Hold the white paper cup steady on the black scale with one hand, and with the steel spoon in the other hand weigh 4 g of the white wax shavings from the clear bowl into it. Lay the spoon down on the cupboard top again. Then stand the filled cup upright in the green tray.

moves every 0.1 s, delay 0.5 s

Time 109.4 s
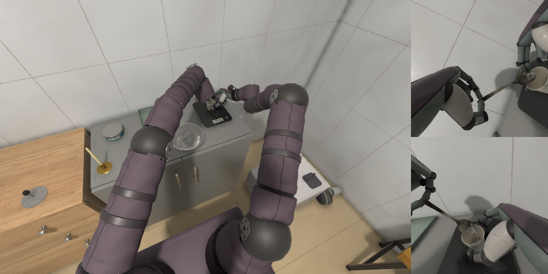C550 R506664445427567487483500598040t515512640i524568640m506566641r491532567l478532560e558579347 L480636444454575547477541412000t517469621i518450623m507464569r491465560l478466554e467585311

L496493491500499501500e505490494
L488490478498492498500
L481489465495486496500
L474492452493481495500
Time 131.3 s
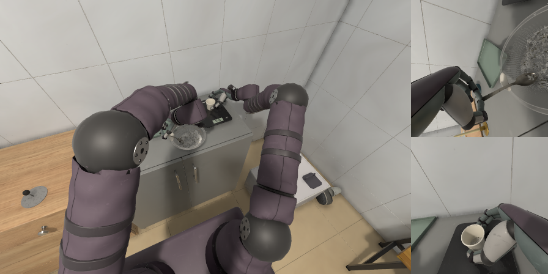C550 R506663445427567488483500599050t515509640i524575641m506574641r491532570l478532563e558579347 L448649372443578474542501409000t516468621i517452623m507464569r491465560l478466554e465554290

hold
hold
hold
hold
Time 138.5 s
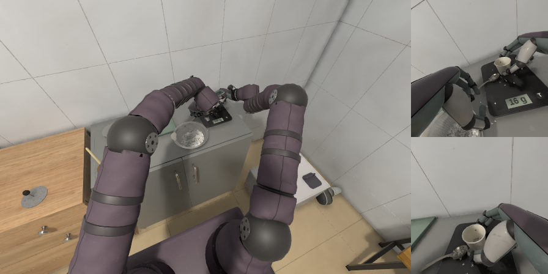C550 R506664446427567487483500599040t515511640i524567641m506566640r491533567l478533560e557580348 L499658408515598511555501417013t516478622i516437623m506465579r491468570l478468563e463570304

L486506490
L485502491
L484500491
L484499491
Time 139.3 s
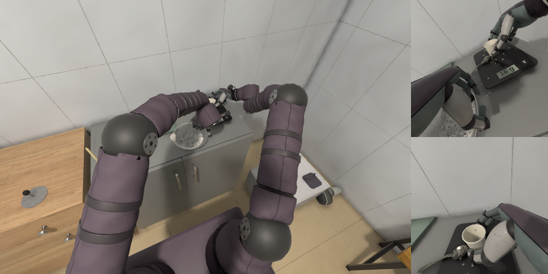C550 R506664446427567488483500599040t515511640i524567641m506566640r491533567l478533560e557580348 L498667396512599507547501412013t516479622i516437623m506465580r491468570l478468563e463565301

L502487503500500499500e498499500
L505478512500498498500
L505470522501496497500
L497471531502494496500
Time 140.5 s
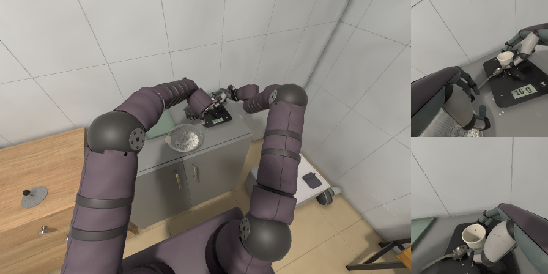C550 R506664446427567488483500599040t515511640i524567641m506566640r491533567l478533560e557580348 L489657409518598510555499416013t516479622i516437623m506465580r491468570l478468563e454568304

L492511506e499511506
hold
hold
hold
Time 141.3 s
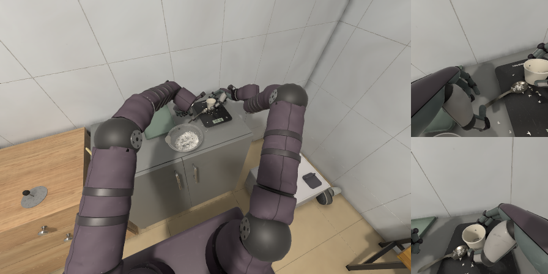C550 R506664445427567488483500599040t515511640i524567641m506566640r491533567l478533560e558580348 L477665421524596515562497422013t516479622i516437623m506465580r491468570l478468563e450578311

L498517496501500500500
L498523495502500501500
L498525494
L499522495
L499516496
L499510498501499500500
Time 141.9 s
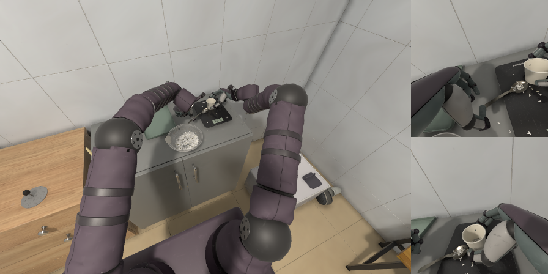C550 R506664446427567488483500599040t515511640i524567641m506566640r491533567l478533560e557580348 L477666421524596516562497422013t516479622i516437623m506465580r491468570l478468563e450579311

L499506498
hold
hold
hold
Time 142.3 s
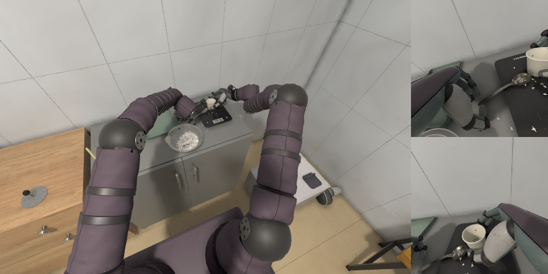C550 R506664446427567488483500599040t515511640i524567641m506566640r491533567l478533560e557580348 L476674420523596517562499422013t516479622i516437623m506465580r491468570l478468563e451581312

hold
hold
hold
Lt500495500i500505500
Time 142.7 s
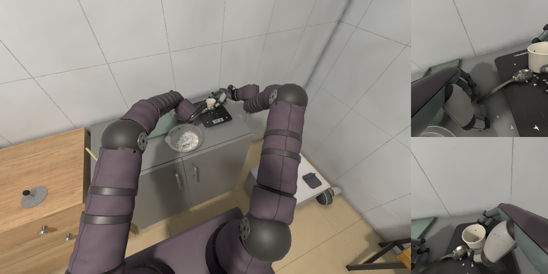C550 R506664446427567488483500599040t515511640i524567641m506566640r491533567l478533560e557580348 L476676420523596518563499422013t516479621i516437623m506465580r491468570l478468563e452581312

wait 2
Li500505500
hold
Lt500499500i500505500
Lt501497500i501505500
Li501505500
Lt501497500i501505500
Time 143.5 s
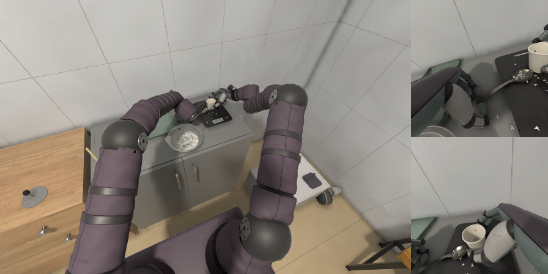C550 R506664446427567488483500599040t515511640i524567641m506566640r491533567l478533560e557580348 L476676420523596518563500422006t516474621i516441623m506465579r491468570l478468563e452581312

Lt500497500i500505500
Lt500501500i499500500
Lt499499499i500502498m500500499r500500499l500500498
Lt500498499i501503498m500500496r500500496l500500497
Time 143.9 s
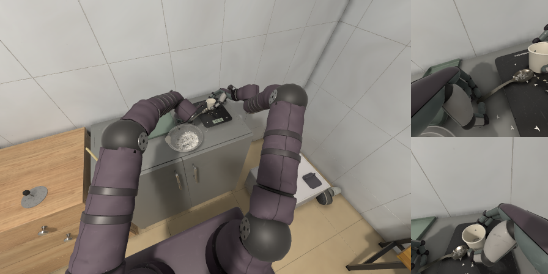C550 R506664446427567488483500599040t515511640i524567641m506566640r491533567l478533560e557580348 L476676420523596518563500422001t517472621i517446623m507465579r491468570l478468563e452581312

Lt500497499
Li500504499m500500496r500500496l500500497
L500501499m500500496r500499496l500499497
Lm500500496l500499497
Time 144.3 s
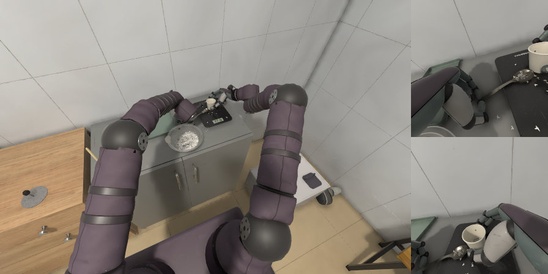C550 R506664446427567488483500599040t515511640i524567641m506566640r491533567l478533560e557580348 L476676420523596518563500422000t517471621i517449623m507465579r491468570l478468563e452581312

Lm500500496r500499497l500499497
hold
Lm500499498r500499498l500499498
hold
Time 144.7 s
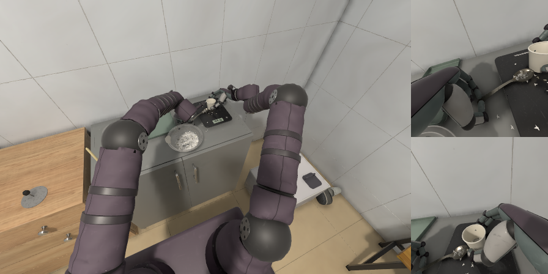C550 R506664446427567488483500599040t515511640i524567641m506566640r491533567l478533560e557580348 L476676420523596518563500422000t517470621i517449622m507465575r491468565l478468559e452581312

hold
hold
hold
hold
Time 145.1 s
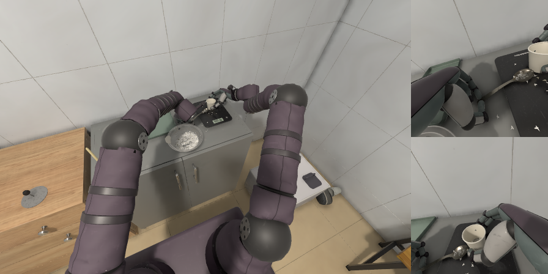C550 R506664446427567488483500599040t515511640i524567641m506566640r491533567l478533560e557580348 L476676420523596518563500422000t517470621i517449622m507465570r491467562l478467556e452581312

L500499499
L499497499
Rt500501500i500499500 L497494499
Rt500499500i500501500m500501500 L495491499
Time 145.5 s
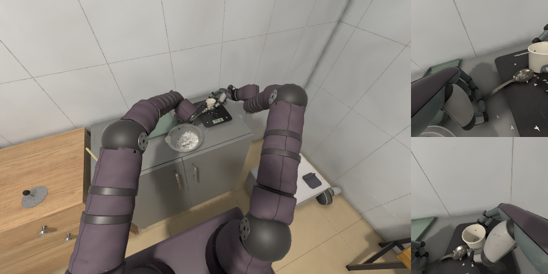C550 R506664446427567488483500599040t515511640i524567641m506566640r491533567l478533560e557580348 L476676420523596518563500422000t517470621i517449622m507464569r491466561l478466555e452581312

Rt500496500i500504500m500504500 L491488499t500497499i501504498r500499499
Rt500495500i500505500m500505500 L488485500t500498500i501503499r500499500
Ri500506500m500507500 L487482500t500499500m500500501r500500501l500500501
R499498499t500501500r500499502l500499501 L490479500i500502499m500500502r500501502
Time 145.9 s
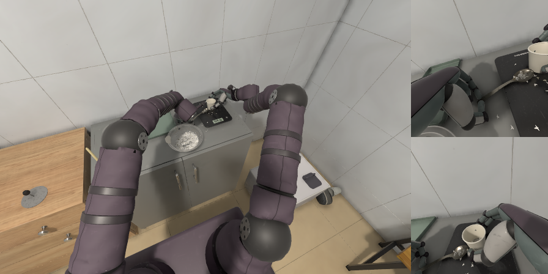C550 R506664446427567488483500599040t515511640i524567641m506566640r491533567l478533560e557580348 L476676420523596518563499422000t517469621i517450622m507464569r491466561l478466555e452581312

Rl500499502 L494479500r500501502e496492496
Rr500499502 L496482500
R500498498r500500501 L498488499
Ri499500500r500500501l500500501 L499493499
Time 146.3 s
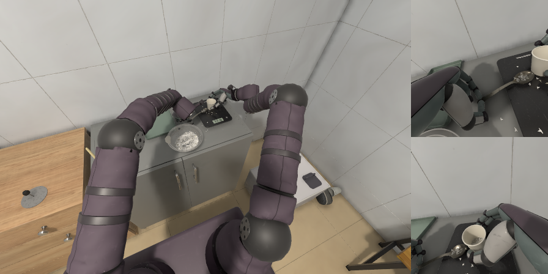C550 R506664446427567488483500599049t515507640i524571641m506570640r491533567l478533560e557580348 L474672420523596518563499422000t517469621i518450623m507464569r491465560l478466555e449579311

Lm500500501l500501501
hold
hold
hold
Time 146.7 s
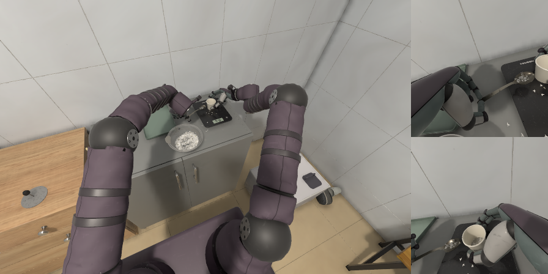C550 R506664446427567488483500599050t515509640i524574641m506574640r491532569l478532562e558580348 L472667420523596518563499422000t517469621i517451623m507464571r491466563l478466556e448576310

R500498500t500505500i500495500m500495500 L500494498
R501498500 L500488498500499500500
R501498501i500495500m500495500 L502480498500498500500
R501498500t500497500i500499500m500495500 L505476499500497500500
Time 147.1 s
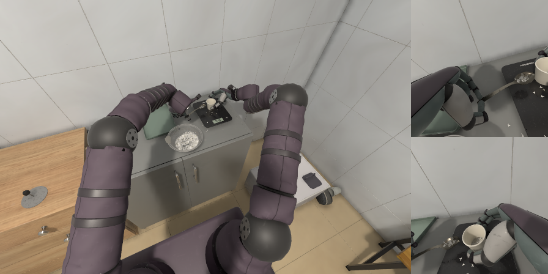C550 R506664445427567488483500599050t515509640i523574641m506574640r491532570l478532563e558579348 L472666420523596518563499422000t517469621i517451623m507464571r491466563l478467556e448576309

Rt501500500m500499500r500500499l500500499 L511477502500497500500
Rm500501500r500500498l500500498 L517483506499497500500
Rt500503500i500498500m500500499 L523488511499497500500
Rr500501498 L526492514499497500500
Rl500501499 L525494513500497500500
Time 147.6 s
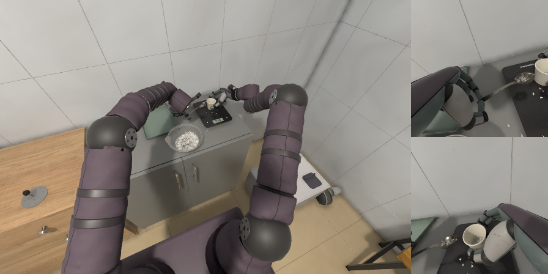C550 R506663446427567488483500599043t515512640i523570641m506570641r491532570l478532563e557580348 L472662420522596518564499423000t517469621i517451623m507464571r491466563l478467556e448574308

Rt500502500i500498499 L520496510500497500500
Rm500499500 L512497505
L506498502
Ri500499500
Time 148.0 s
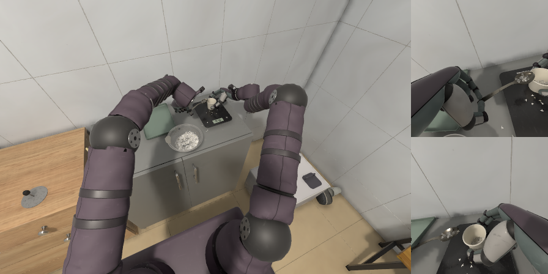C550 R506663446427567488483500599043t515511640i524569641m506569640r491532568l478532561e557580348 L477657423522596518566499425000t517469621i517451623m507464571r491466563l478467556e452578310

hold
hold
R500500499
hold
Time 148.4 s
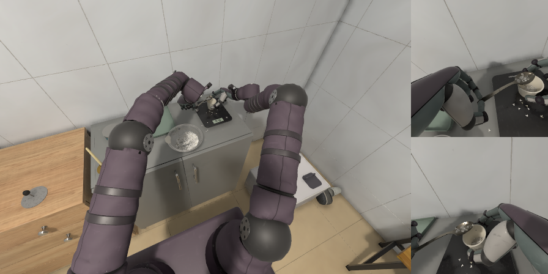C550 R506663446427567488483500599042t515511640i524568640m506569640r491533567l478533560e557580348 L483656426521596518569498427000t517469621i517451623m507464571r491466563l478467556e456583312

Rt500503500
Rm500499500
R499500498
hold
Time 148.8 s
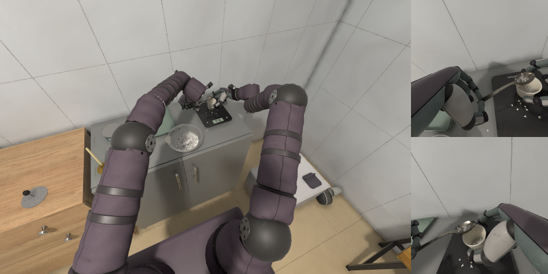C550 R506663446427567488483500599042t515511640i524568641m506569640r491533567l478533560e557580348 L483656426521596518569499427000t517469621i517451623m507464571r491466563l478467556e456583312

hold
hold
R500499499
hold
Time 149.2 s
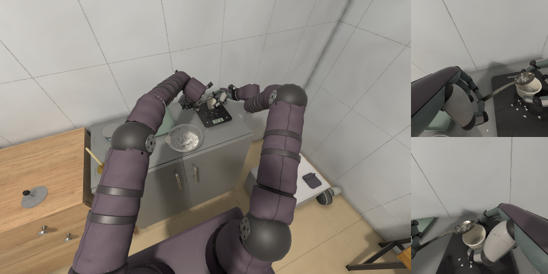C550 R506664446427567488483500599042t515512640i524568641m506569640r491533567l478533560e557580348 L483656426521596518569499427000t517469621i517451623m507464571r491466563l478467556e456583312

hold
L498497500501502503500
L496495503502505506500
L494492506503509511500
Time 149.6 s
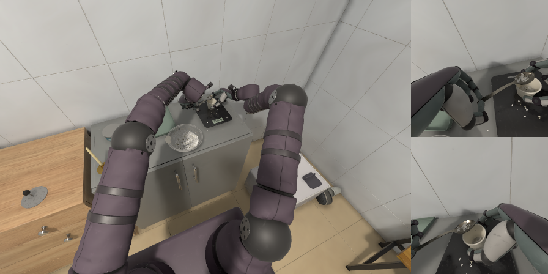C550 R506664446427567488483500599041t515512640i524568641m506568640r491533567l478533560e557580348 L483656426521596518569499427000t517469621i517451623m507464571r491466563l478467556e456583312

L493490509503512515500
L492488511504514517500
Rm500499500 L492487512504515519500
L493486513505515519500t501498499i501503499
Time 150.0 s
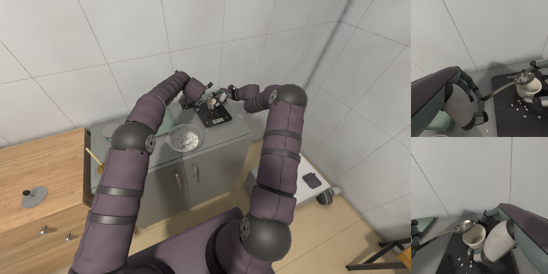C550 R506664446427567488483500599041t515512640i524568641m506568640r491533567l478533560e557580348 L483656427520596518568500427000t517469621i517451623m507464571r491466563l478467556e456583312

Ri500498500m500498500 L495486513505515520500t501497499m500500499r500500499l500499499
L497485513505515520500i501504498m500499498r500499498l500499498
L498485513505516520500
L499484513505516520500
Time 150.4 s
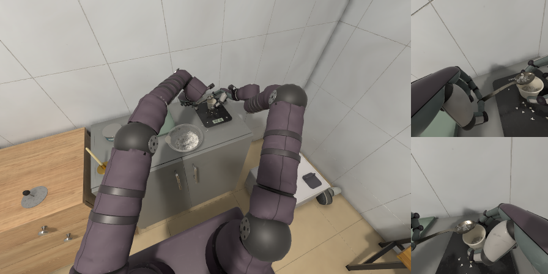C550 R507664446427567488483500599041t515512640i524568641m506568640r491533567l478533560e557580348 L481654430508598519558511419000t517469621i517450623m507464571r491466563l478467556e458584313

L500484513505516520500i500503498
L502484512505515520500
L504484512504515520500
L505484511504516519500
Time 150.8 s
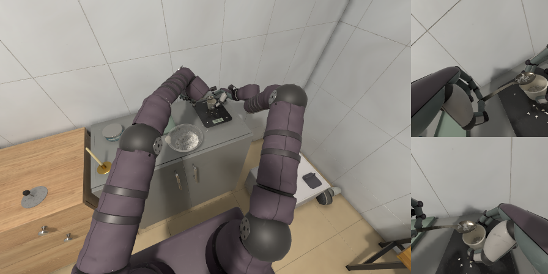C550 R507664446427567488483500599040t515512640i524568641m506568641r491533567l478533560e557580348 L478650434491597524540526412000t517469621i518451623m507464570r491465561l478466555e461586313

L507484511505516519500
L508485510505516519500
L510485510505516520500
L510486510505516520500
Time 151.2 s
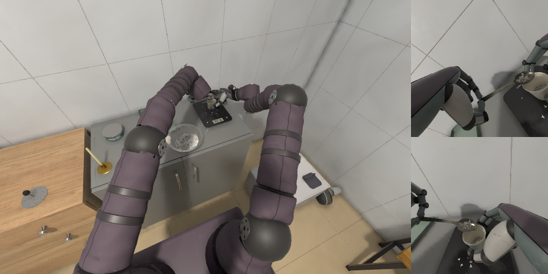C550 R507664446427567488483500599040t515512640i524568641m506567641r491533567l478533560e557580348 L477645439475592531518536408000t517469621i517451623m507463569r491465561l478466555e463587313

L511486509505516520500
L512487508505515520500
L514487507504515519500
L513489505504513516500
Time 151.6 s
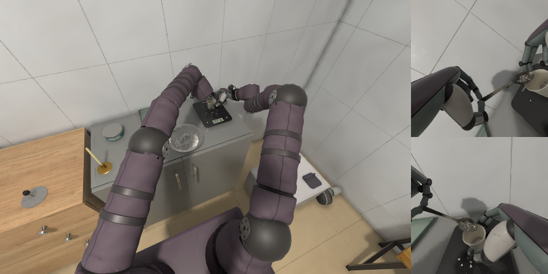C550 R507664446427567488483500599040t515512640i524567641m506567641r491533567l478533560e557580348 L479640444462584540494541409000t517469621i517451623m507463569r491465561l478466555e465588313

L510491504503511513500
L506494501502507509500
hold
Lt500498499i500502499
